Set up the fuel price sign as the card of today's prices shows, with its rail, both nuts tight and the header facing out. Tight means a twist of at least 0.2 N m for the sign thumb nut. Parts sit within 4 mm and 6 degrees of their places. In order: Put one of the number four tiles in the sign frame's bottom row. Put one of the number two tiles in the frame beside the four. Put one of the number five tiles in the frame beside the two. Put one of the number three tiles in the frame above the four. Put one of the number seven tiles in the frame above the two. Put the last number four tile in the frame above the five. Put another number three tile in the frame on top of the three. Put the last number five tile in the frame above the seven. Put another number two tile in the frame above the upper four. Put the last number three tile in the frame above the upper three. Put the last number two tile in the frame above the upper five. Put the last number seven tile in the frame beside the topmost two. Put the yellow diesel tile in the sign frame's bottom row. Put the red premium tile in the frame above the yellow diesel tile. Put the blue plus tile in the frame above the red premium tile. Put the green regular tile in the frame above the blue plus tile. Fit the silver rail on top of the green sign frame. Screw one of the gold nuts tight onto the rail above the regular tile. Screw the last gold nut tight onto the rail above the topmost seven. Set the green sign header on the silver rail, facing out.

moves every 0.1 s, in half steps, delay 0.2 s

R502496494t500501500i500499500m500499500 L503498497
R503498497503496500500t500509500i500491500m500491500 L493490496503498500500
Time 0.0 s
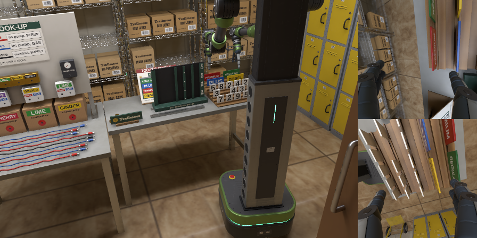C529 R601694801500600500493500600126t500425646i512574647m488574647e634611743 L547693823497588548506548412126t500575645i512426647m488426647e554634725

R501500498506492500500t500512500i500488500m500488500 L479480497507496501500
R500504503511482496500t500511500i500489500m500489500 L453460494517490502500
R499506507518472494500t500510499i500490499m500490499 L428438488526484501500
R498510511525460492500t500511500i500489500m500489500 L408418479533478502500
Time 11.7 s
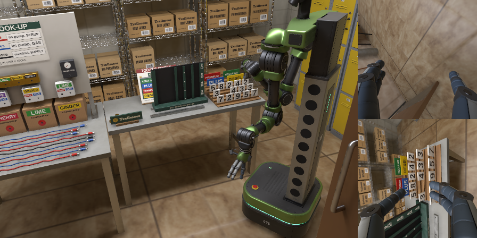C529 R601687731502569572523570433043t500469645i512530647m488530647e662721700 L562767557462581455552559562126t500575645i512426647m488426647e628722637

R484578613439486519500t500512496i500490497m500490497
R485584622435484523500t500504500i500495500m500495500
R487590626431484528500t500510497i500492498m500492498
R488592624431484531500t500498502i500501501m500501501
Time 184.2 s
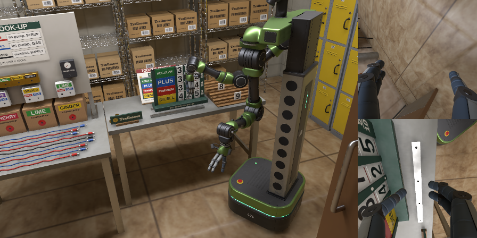C529 R505719736496600492532494405044t500469646i512530647m488530647e593696724 L538767573462581455551559562126t500575645i512426647m488426647e604722654

B521547541
B519544538
B515532528
B507515514
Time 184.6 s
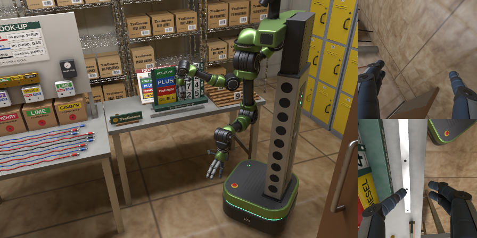C529 R485720716497600492540494409044t500469646i512530647m488530647e574695712 L532768556467581451546559567126t500575645i512426647m488426647e591722643

hold
hold
hold
hold
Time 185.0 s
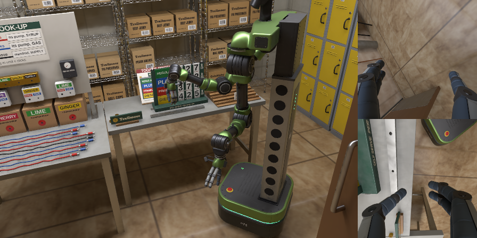C529 R475719703497600492545494411044t500469646i512530647m488530647e564696705 L530767547469581450542559569126t500575645i512426647m488426647e584722637

hold
hold
hold
hold
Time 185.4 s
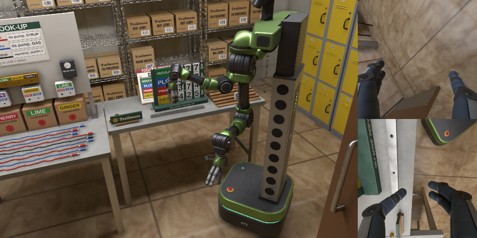C529 R475720703497600492545494411044t500469646i512530647m488530647e563695704 L530768547469581450542559569126t500575645i512426647m488426647e584722636

hold
hold
hold
R503498500
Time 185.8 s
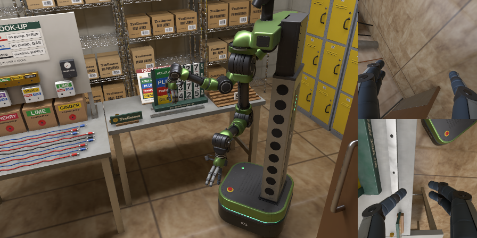C529 R475719703497600492545494411044t500469646i512530647m488530647e563696704 L530767547469581450542559569126t500575645i512426647m488426647e584722636

R503500503
R508506515501504498500
R514518533503508500500
R523536562505514497500
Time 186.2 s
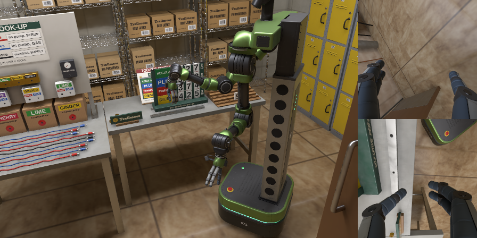C529 R475719703497600492545494411044t500469646i512530647m488530647e563696704 L530768547469581450542559569126t500575645i512426647m488426647e584722636

R534552590508518497500
R541564606510522495500
R544570609510524495500
R535568585508518497500
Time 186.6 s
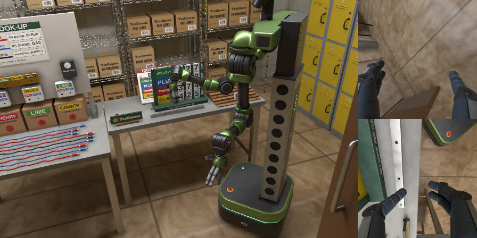C529 R478725713498600495538496407044t500469646i512530647m488530647e567700709 L530768547469581450542559569126t500575645i512426647m488426647e584722636

R524562555507512498500
R512542523
R506522508
hold
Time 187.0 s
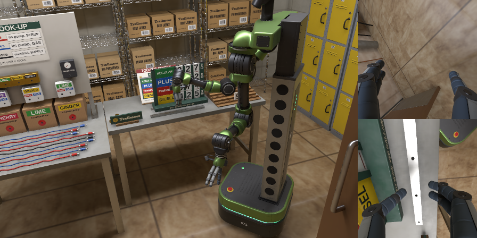C529 R483735726500600499529499404044t500469646i512530647m488530647e571703713 L530768547469581450542559569126t500575645i512426647m488426647e584722636

hold
hold
R503510500
R503522500
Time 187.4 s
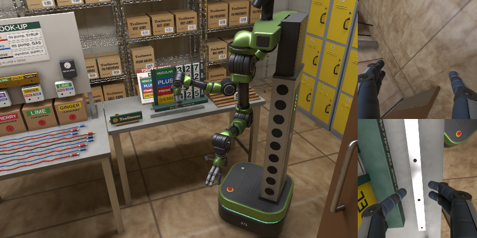C529 R483738727500600500528500404044t500469646i512530647m488530647e572704713 L530768547469581450542559569126t500575645i512426647m488426647e584722636

R502538501
R502548501
R502548501
R504542501
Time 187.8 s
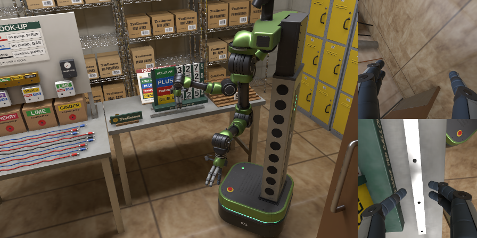C529 R483742727500600500528500404044t500469646i512530647m488530647e573704713 L530768547469581450542559569126t500575645i512426647m488426647e584722636

R502534501
R502530501t500505500i500495500m500496500
R502522501t500506500m500495500
R503514500i500495500m500495500
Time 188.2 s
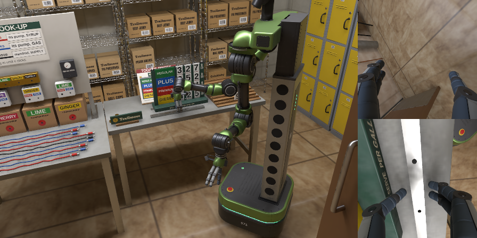C529 R483749727500600500528500404044t500469646i512530647m488530647e574705713 L530768547469581450542559569126t500575645i512426647m488426647e584722636

Rt500506500i500495500m500495500
Rt500506500i500495500m500495500
Rt500506500i500495500m500495500
Rt500506500i500495500m500495500
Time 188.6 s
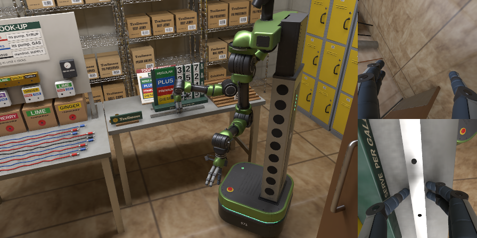C529 R483752727500600500528500404031t500476646i512525647m488524646e574706713 L530768547469581450542559569126t500575645i512426647m488426647e584722636

Rt500500499i500495500m500495500
Rt500506498i500495499m500496499
Rt500518492i500487495m500488495
Rt500529486i500480491m500481492
R502492501t500531484i500477490m500478491
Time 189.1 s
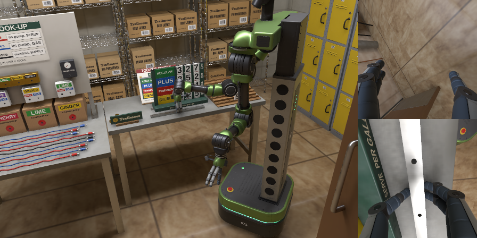C529 R483752727500600500528500404025t500478646i512520647m488520647e574706713 L530768547469581450542559569126t500575645i512426647m488426647e584722636

R502478501
R502454501500500500500t500528486
R502430501m500477491
R502420501
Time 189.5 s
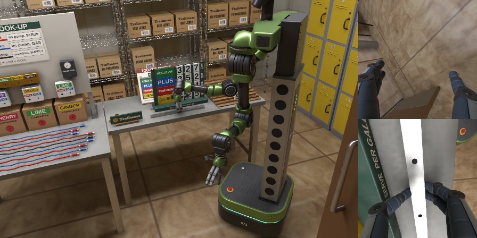C529 R483751727500600500528500404021t500481644i512520646m488520646e574706713 L530768547469581450542559569126t500575645i512426647m488426647e584722636

R502426501
R503446500
R503468500
hold
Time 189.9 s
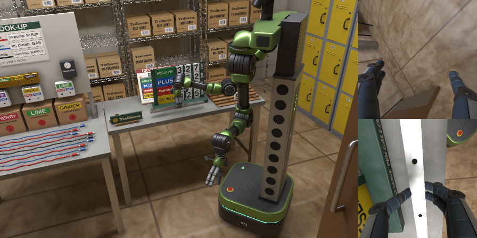C529 R483740727500600500528500404021t500481644i512520646m488520646e572704713 L530768547469581450542559569126t500575645i512426647m488426647e584722636

hold
hold
hold
R502494501 L503496500
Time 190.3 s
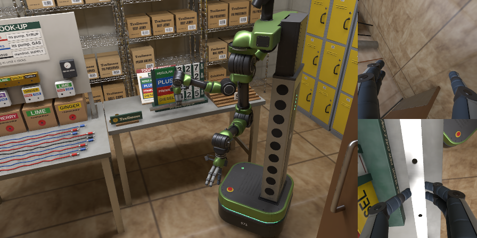C529 R483737727500600500528500404021t500481644i512520646m488520646e572704713 L530768547469581450542559569126t500575645i512426647m488426647e584722636

R502488501e499490502 L503490500e500490500
R502476501e499478502 L503478500e500480500
R503464500e500464500 L502464501e500464500
R503450500e500452500 L502452501e500454500
R503440500e497446500 L502440501e500446500
R503428500e496440502 L503430500e500444497
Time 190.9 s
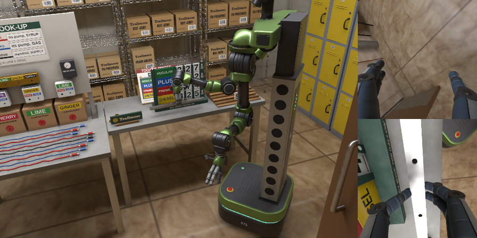C529 R483733727500600500528500404021t500481644i512520646m488520646e571699713 L530764547469581450542559569126t500575645i512426647m488426647e584718636

R503430500e497440500 L503432500e498444499
R503434500e497442500 L503438500e498444499
R503440500e499444502 L503444500e500444500
R502440501e499444502 L502444501e500444500
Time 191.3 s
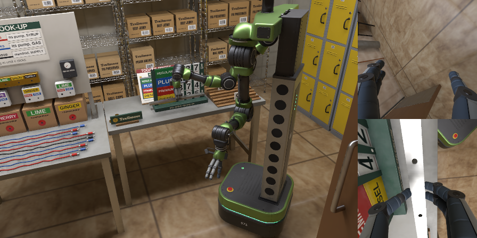C529 R483724727500600500528500404021t500481644i512520646m488520646e571692713 L530755547469581450542559569126t500575645i512426647m488426647e584711636

R502442501e499444502 L502444501e500444500
R503442503t500527487m500477490e499444502 L502442501e500444500
R504444501e500444500 L503444500e500444500
R504442501e500444500 L503444500e500444500
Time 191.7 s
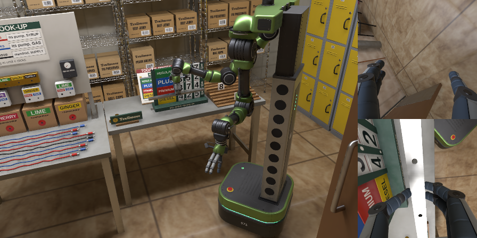C529 R483715727500600500528500404021t500481644i512520646m488520646e571683713 L530746547469581450542559569126t500575645i512426647m488426647e584702636

R503440500e497442500 L503442500e500444500
R503442500e497442500 L503444500e500444500
R503440500e497442500 L503442500e500444500
R503442500e499442502 L503444500e500444500
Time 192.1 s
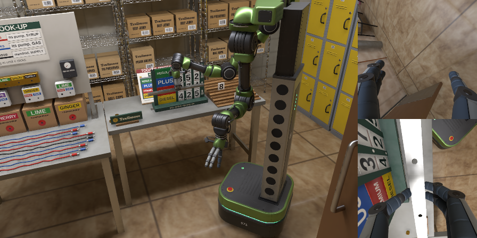C529 R483706727500600500528500404021t500481644i512520646m488520646e571674713 L530737547469581450542559569126t500575645i512426647m488426647e584693636

R503438500e497442500 L503440500e500444500
R503440500e499442502 L502442501e500444500
R503440500e499442502 L502444501e500444500
R503442500e499442502 L502444501e500444500
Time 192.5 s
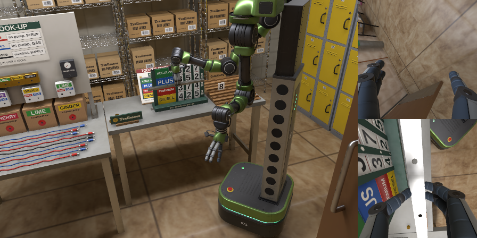C529 R483697727500600500528500404021t500481644i512520646m488520646e571665713 L530728547469581450542559569126t500575645i512426647m488426647e584684636

R504442501e499442502 L503444500e500444500
R503442503e499442502 L503444500e500444500
R503448503e500444500 L503450500e500444500
R502458501e502450501 L503460500e502448501
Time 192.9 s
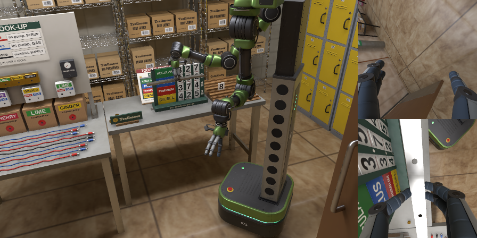C529 R483688727500600500528500404021t500481644i512520646m488520646e571656713 L530719547469581450542559569126t500575645i512426647m488426647e584675636

R503472500e502464501 L503472500e502464501
hold
hold
hold
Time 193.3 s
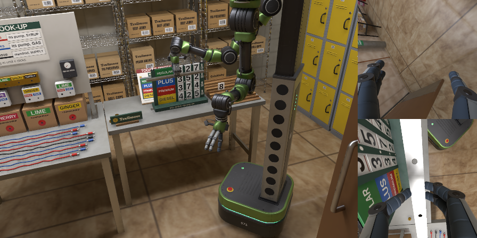C529 R483681727500600500528500404021t500481644i512520646m488520646e571648713 L530712547469581450542559569126t500575645i512426647m488426647e584667636

R507482514
R515466529497500500500
R526442556496500499500
R534424577
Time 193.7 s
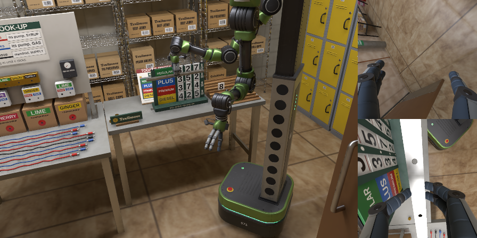C529 R483680727500600500528500404021t500481644i512520646m488520646e572647713 L530711547469581450542559569126t500575645i512426647m488426647e584666636

R540410592496500499500
R540412595496498499500
R530440584t500526488i500476490m500476489
R516474567
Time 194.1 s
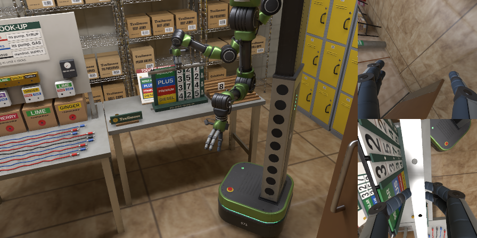C529 R487670738501600498528498404021t500481644i512520646m488520646e572647718 L530711547469581450542559569126t500575645i512426647m488426647e584666636

R507498541
R503502521500500500500
hold
hold
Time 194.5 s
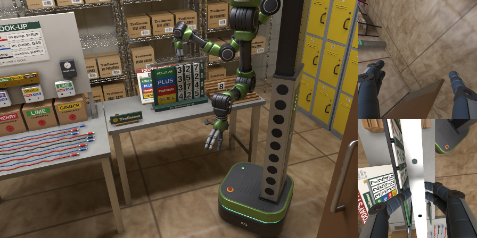C529 R490664750501600496529496404021t500481644i512520646m488520646e571646724 L530711547469581450542559569126t500575645i512426647m488426647e584666636

hold
R499498510
R495498522
R491500538
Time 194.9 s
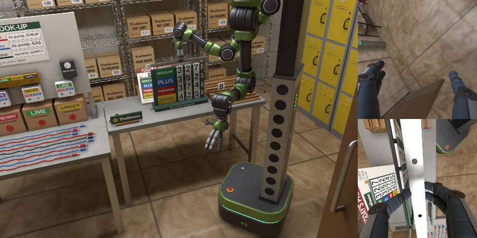C529 R490664751501600496529496404021t500481644i512520646m488520646e571646724 L530711547469581450542559569126t500575645i512426647m488426647e584666636

R490500549
R490500549
R492500543
hold
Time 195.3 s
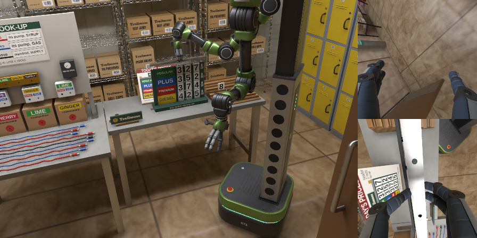C529 R488665757502600496529496404021t500481644i512520646m488520646e570645726 L530711547469581450542559569126t500575645i512426647m488426647e584666636

R500498513
hold
hold
hold
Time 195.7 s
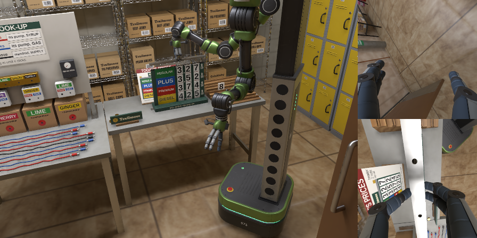C529 R487665761501600496529496404021t500481644i512520646m488520646e569644729 L530711547469581450542559569126t500575645i512426647m488426647e584666636

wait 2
R503500500
R503502500
R503506500
R503510500
R504512501
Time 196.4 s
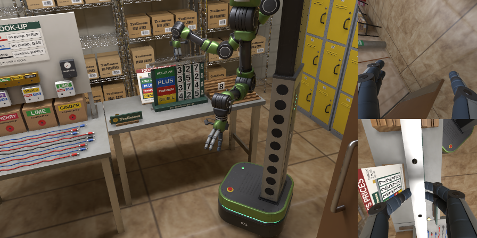C529 R487666761501600496529496404021t500481644i512520646m488520646e569644729 L530711547469581450542559569126t500575645i512426647m488426647e584666636

R504512501
R504512501
R503512500
R503512500
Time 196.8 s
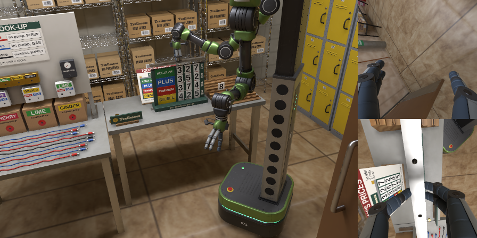C529 R487668761501600496529496404021t500481644i512520646m488520646e570644729 L530711547469581450542559569126t500575645i512426647m488426647e584666636

R503510500
R503510500
R503512500
R503512500
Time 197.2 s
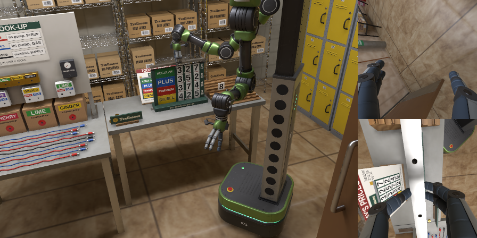C529 R487671761501600496529496404021t500481644i512520646m488520646e570645728 L530711547469581450542559569126t500575645i512426647m488426647e584666636

R503512500
R503512500t500526489i500476489
R503510500
R503506500
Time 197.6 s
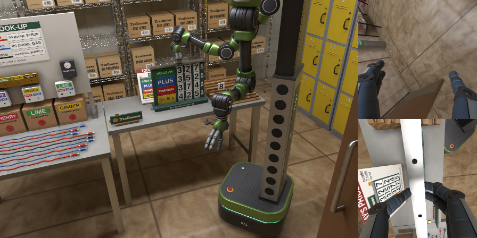C529 R487673761501600496529496404021t500481644i512520646m488520646e571645728 L530711547469581450542559569126t500575645i512426647m488426647e584666636

hold
hold
Rt500514496i500488496m500488496
R503496500t500501500i500500501m500499500
R503494500t500499500i500501500m500501500
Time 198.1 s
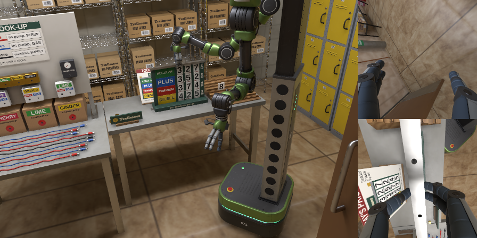C529 R487674761501600496529496404021t500481645i512519646m488519646e571646728 L530711547469581450542559569126t500575645i512426647m488426647e584666636

Rt500498500i500503500m500503500
R503494500t500497499i500503499m500503499
R503490500t500493500i500507500m500507500
R503476500t500493500
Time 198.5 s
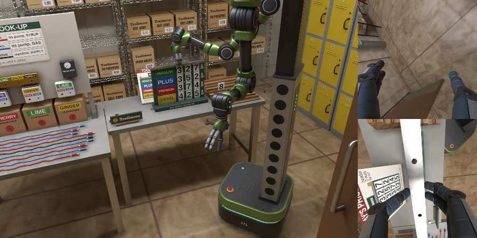C529 R487674761501600496529496404026t500478645i512522647m488522646e571646728 L530711547469581450542559569126t500575645i512426647m488426647e584666636

R504460495502498501500i500504501m500504501
R506446471505490504500t500498500i500501500
R511444441510480506500
R517474404516466509500
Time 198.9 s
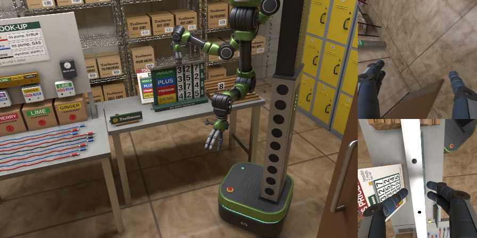C529 R487671761501600497529496404039t500471645i512528647m488527646e571645728 L530711547469581450542559569126t500575645i512426647m488426647e584666636

R524516380519456508500 L503500500
R524566380513450506500i500501500
R522604395506452505500
R520628415497456500500
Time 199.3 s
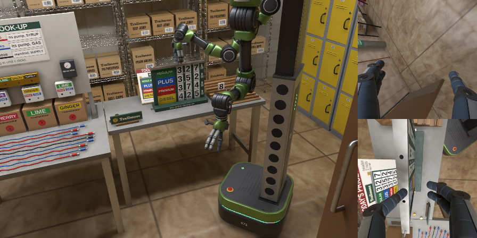C529 R489666749497600504543505410039t500471645i512527646m488528647e575650722 L530711547469581450542559569126t500575645i512426647m488426647e584666636

R520640425493460499500
R523642427494462498500
R527640426494462498500
R530630425496464499500
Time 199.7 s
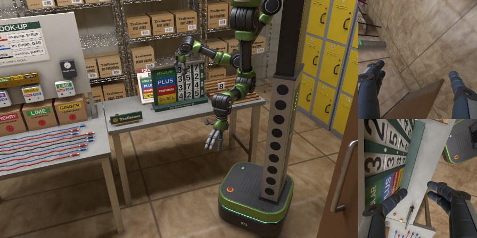C529 R492684733495600504565507424040t500471645i512528646m488528647e588658716 L530711547469581450542559569126t500575645i512426647m488426647e584666636

R530616431497468500500
R527594444499474502500
R521568460499480502500
R512540476
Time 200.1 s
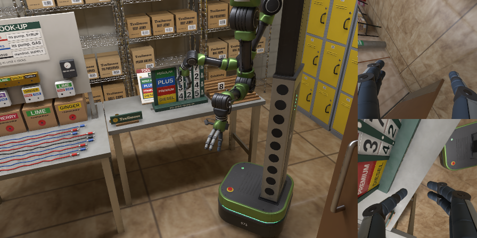C529 R496706721496600501579504439040t500471645i512528646m488528647e598662714 L530711547469581450542559569126t500575645i512426647m488426647e584666636

hold
hold
hold
hold
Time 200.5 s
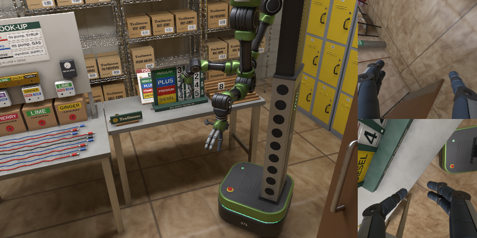C529 R499715716495600500584504446040t500471645i512528646m488528647e602663713 L530711547469581450542559569126t500575645i512426647m488426647e584666636

B502501500
B506504500
B513509500
B521514500
B529518499
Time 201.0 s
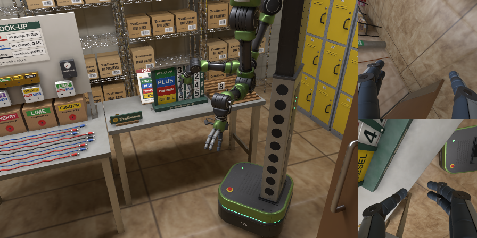C529 R498715716495600500584504446040t500471645i512528646m488528647e601663713 L530711547469581450542559569126t500575645i512426647m488426647e583666636

B535522499
B541526499
B547530500
B552533499
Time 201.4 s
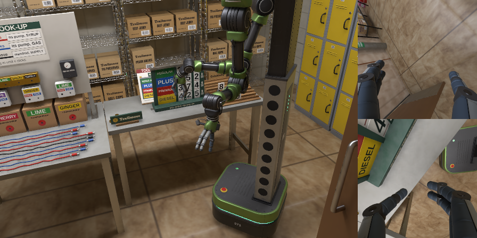C529 R485715715495600500584504446040t500471645i512528646m488528647e589663712 L517711546469581450542559569126t500575645i512426647m488426647e570666635

B555535499
B558537499
B561539500
B564541499
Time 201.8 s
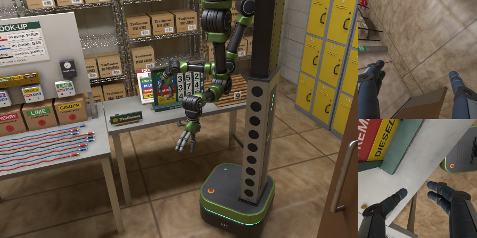C529 R461715715495600500584504445040t500471645i512528646m488528647e565663711 L492711546469581450542559569126t500575645i512426647m488426647e546666635

B564541499
B564540499
B562540499
B561539499
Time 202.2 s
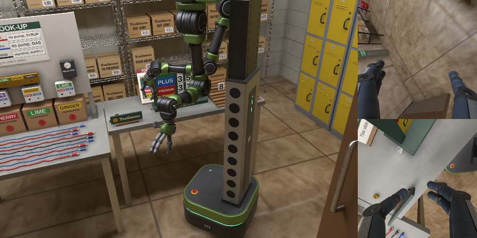C529 R431715714495600500584504445040t500471645i512528646m488528647e534663710 L461711545469581450543559569126t500575645i512426647m488426647e516666634

B557537499
B554534500
B549531499
B544528499
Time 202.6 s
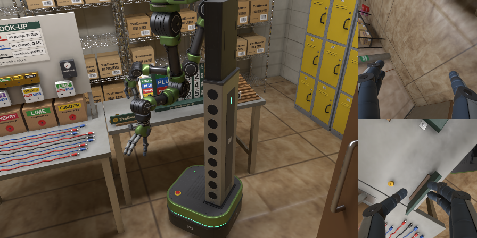C529 R401715713495600500583504445040t500471645i512528646m488528647e505663710 L431711544469581450543559569126t500575645i512426647m488426647e486666633

B538524499
B532521500
B525516500
B518512500
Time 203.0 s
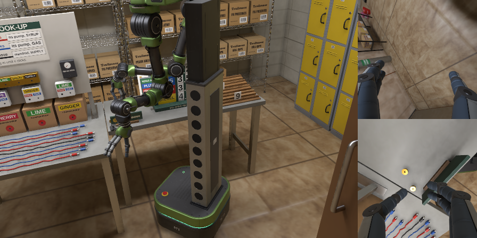C529 R377715713495600500583504445040t500471645i512528646m488528647e480664709 L407711544469581450543559569126t500575645i512426647m488426647e461666632

B511506500
hold
hold
hold
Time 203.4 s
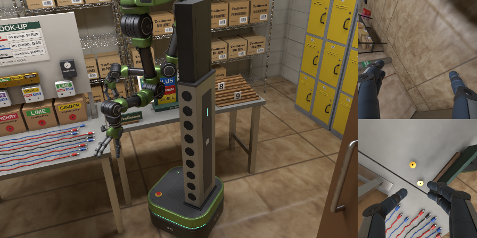C529 R369715712495600500583504445040t500471645i512528646m488528647e474664709 L399711543469581450543559569126t500575645i512426647m488426647e455666632

hold
hold
hold
hold
